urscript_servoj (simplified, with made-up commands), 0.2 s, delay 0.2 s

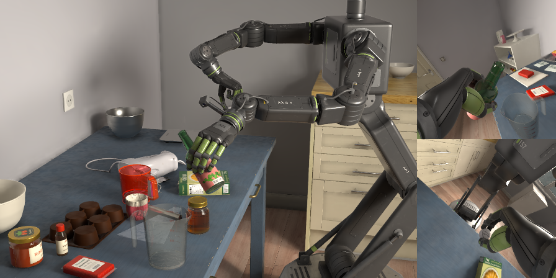R joints 91 6 -101 57 127 -103 -124, 455 -25 241, -1 0 -100, -100 8 1, 19, tips 15 27 125, 24 61 125, 6 62 125, -10 43 56, -22 42 51. L joints 43 61 -33 66 9 -54 84, 588 680 263, 44 28 -85, -31 -84 -44, 32, tips 19 -18 124, 24 -62 125, 4 -68 126, -12 -72 121, -28 -67 109. Torso joints 453. Camera 588 2037 753, -2 -96 -29, -100 3 -1
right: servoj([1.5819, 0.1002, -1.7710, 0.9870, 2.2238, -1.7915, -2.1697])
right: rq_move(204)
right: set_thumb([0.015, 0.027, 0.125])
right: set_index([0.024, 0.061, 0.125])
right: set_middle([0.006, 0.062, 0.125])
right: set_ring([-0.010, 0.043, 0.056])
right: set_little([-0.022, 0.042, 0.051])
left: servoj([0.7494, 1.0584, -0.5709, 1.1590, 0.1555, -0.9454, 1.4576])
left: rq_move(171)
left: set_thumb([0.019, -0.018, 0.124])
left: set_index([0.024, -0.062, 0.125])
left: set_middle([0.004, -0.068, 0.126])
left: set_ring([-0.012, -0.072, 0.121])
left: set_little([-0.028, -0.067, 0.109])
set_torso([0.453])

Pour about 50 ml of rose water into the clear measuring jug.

right: servoj([1.5829, 0.1001, -1.7707, 0.9867, 2.2241, -1.7922, -2.1695])
right: rq_move(243)
right: set_thumb([0.016, 0.049, 0.118])
right: set_index([0.022, 0.050, 0.121])
right: set_middle([0.006, 0.052, 0.121])
right: set_ring([-0.010, 0.042, 0.056])
left: servoj([0.5447, 1.1311, -0.5265, 1.4884, 0.2514, -0.9999, 1.7132])
left: rq_move(211)
left: set_thumb([0.020, -0.063, 0.107])
left: set_index([0.020, -0.039, 0.116])
left: set_middle([0.004, -0.055, 0.121])
left: set_ring([-0.012, -0.067, 0.120])
left: set_little([-0.027, -0.065, 0.108])
